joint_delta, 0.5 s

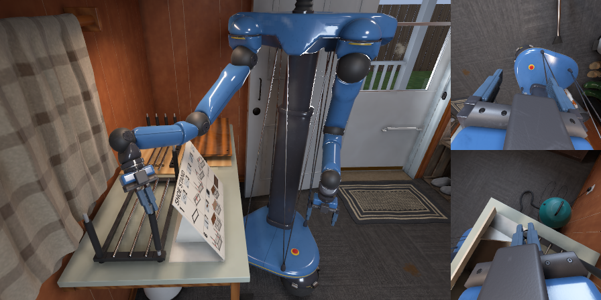R joints 14 50 57 37 -97 -71, 738 -243 1018, 27 55 -79, 90 -43 1, 11. L joints 6 -32 115 0 -83 0, 232 231 712, 0 0 -100, 10 -100 0, 94. Torso joints 675. Base. Camera 1154 204 1549, -78 -37 -50, -43 90 -1

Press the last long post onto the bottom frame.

R501499500500501499490 B500500500
